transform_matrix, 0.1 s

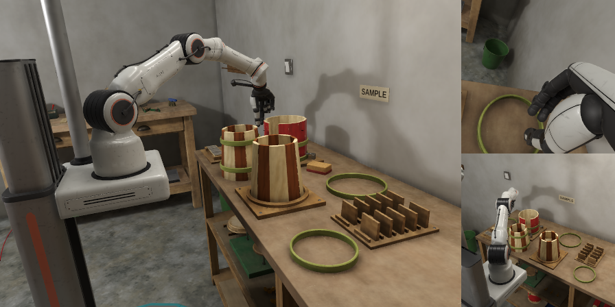R 702 529 140, -2 0 -100, 48 88 -1, 22, tips 21 45 177, 33 88 178, 9 88 178, -14 57 93, -30 55 84. Base. Camera 126 -1004 494, 25 92 -30, 96 -29 -8
matrix: -0.875 0.483 -0.017 0.702 0.483 0.875 -0.005 0.529 0.012 -0.012 -1.000 0.140; gripper: 0.022; thumb: 0.021 0.045 0.177; index: 0.033 0.088 0.178; middle: 0.009 0.088 0.178; ring: -0.014 0.057 0.093; little: -0.030 0.055 0.084
base: 0.000 0.000 0.000

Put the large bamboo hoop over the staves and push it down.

matrix: -0.815 0.579 0.000 0.705 0.579 0.815 -0.001 0.544 -0.001 0.000 -1.000 0.089; thumb: 0.022 0.045 0.177; little: -0.030 0.056 0.084
